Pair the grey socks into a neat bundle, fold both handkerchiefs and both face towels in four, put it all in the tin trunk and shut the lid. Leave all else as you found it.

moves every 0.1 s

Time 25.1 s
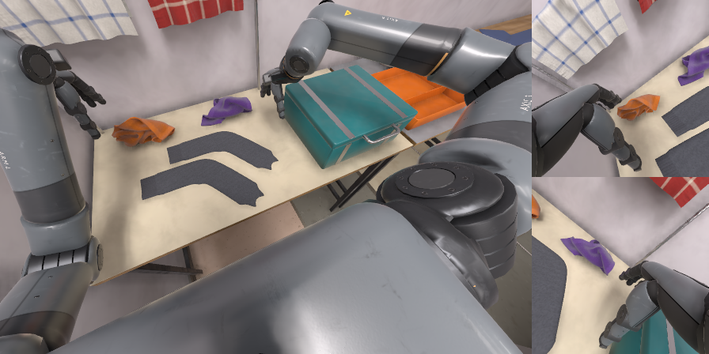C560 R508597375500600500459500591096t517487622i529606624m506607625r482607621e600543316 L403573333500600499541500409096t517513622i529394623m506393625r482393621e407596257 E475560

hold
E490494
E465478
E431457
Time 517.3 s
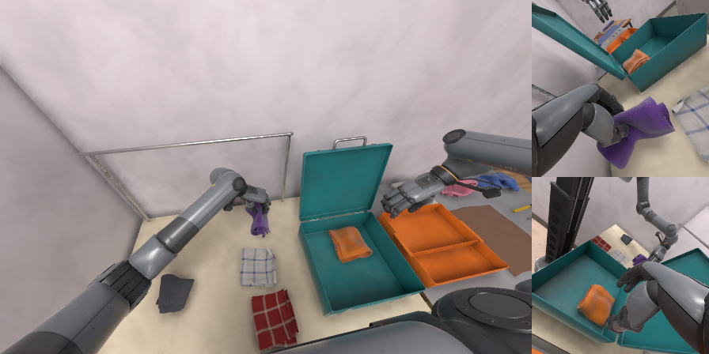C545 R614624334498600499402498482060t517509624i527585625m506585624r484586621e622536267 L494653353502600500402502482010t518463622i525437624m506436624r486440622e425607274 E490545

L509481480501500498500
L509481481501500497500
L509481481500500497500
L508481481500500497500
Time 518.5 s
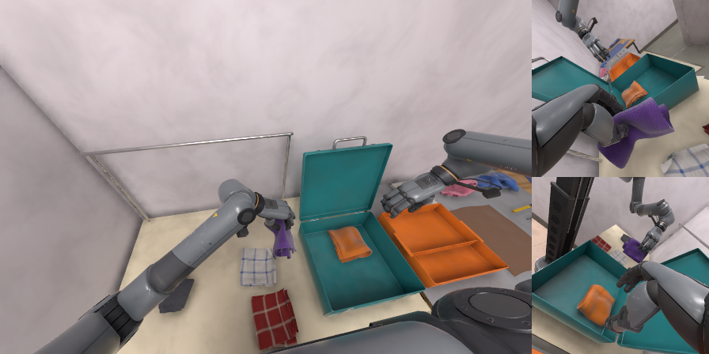C545 R614624334498600499402498482060t517509624i527585625m506585624r484586621e622536267 L514636326514599503403515482010t518463622i525437624m506436624r486440622e424616261 E490545

L522493475500500497500t501488496
L523493476501500497500
L524494477501500496500i499509498
L527496481500500496500
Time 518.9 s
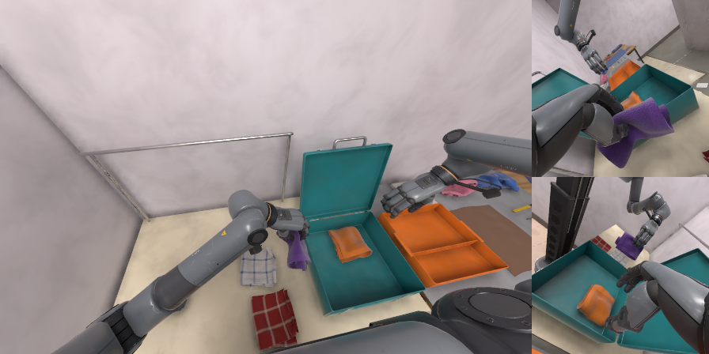C545 R614624334498600499402498482060t517509624i527585625m506585624r484586621e622536268 L524633316519598504404519482010t518463622i525437624m506436624r486440622e427619257 E490545

L530499485500501496500t501488496
L532500488501500496500i499510497m500506499r500502499
L532500489501500496500t501487496e510498507
L532500488501500496500m500506498e503492517
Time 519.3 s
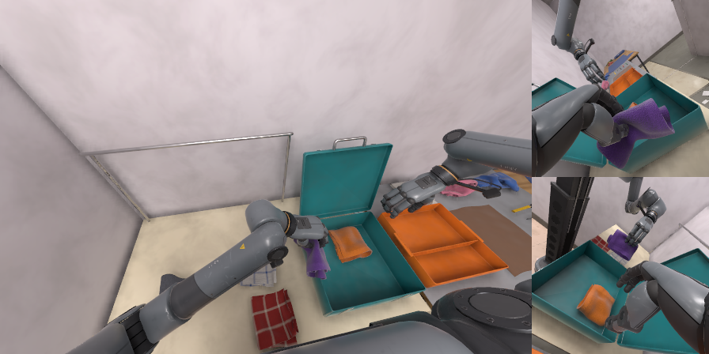C545 R614624334498600499402498482060t517509624i527585625m506585624r484586621e622536268 L539632309525597505405526483009t518463622i525437625m506437625r486441621e433620258 E490545

L531500489501500496500i499510497r500502500e501490520
L531500488500500496500t501486495e507493516
L532500488500500496500i499511497m500506498e515499507
L532500488501500496500
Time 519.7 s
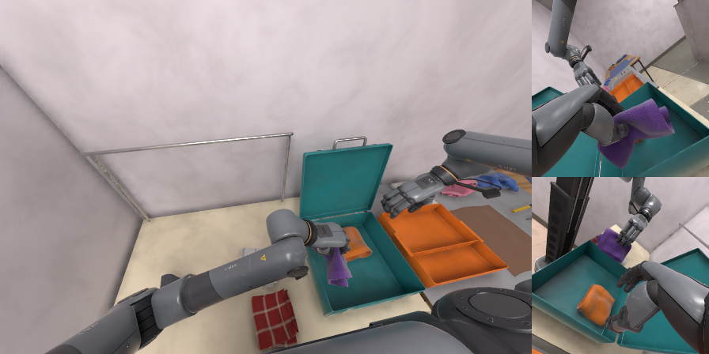C545 R614624334498600499402498482060t517509624i527585625m506585624r484586621e622536267 L553632304530595505406530483009t518462622i525437625m506437625r486441622e437617264 E490545

L532501489501500496500r500502499
L529506493501500496500m500507497
L527512498501500496500i499511496
L525514501501500496500
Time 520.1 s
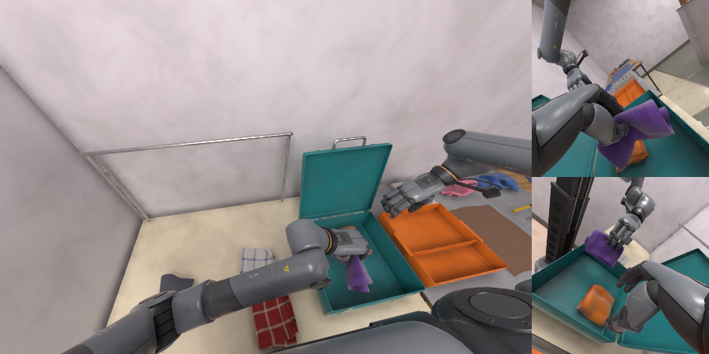C545 R614624335498600499402498482060t517509624i527585625m506585624r484586621e622536268 L566635301535594506408535483009t518462622i525437625m506437625r486442621e446618263 E490545

L525514501501500497500
L525514501501500497500e515495506
L526514500500500496500e512490514
L526514501500500496500e512488517
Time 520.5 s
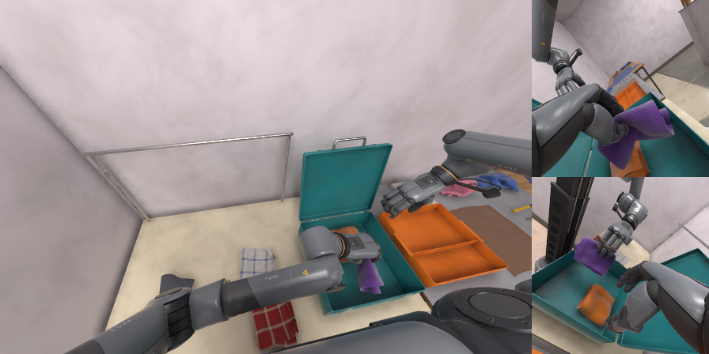C545 R614624335498600499402498482060t517509624i527585625m506585624r484586621e622536268 L577641301539592507410540484009t518462622i525438625m506437625r486442621e453616266 E490545

L523514501501500497500e513489515
L514508501e508493509
L505502500e503498503
hold
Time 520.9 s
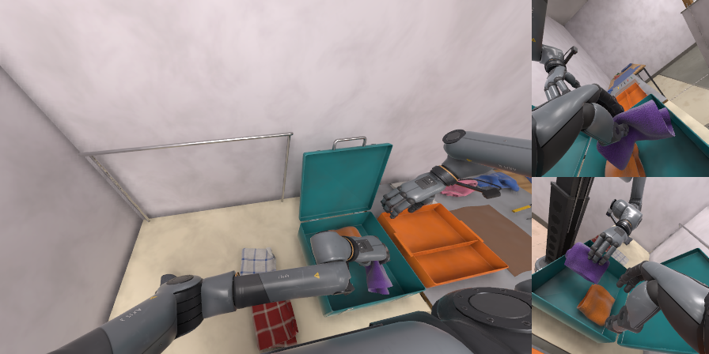C545 R613624334498600499402498482060t517509624i527585625m506585624r484586621e622536267 L584645302541591507411542484009t518462622i525438625m506437625r486442621e457613270 E490545

hold
R499499500
hold
hold
hold
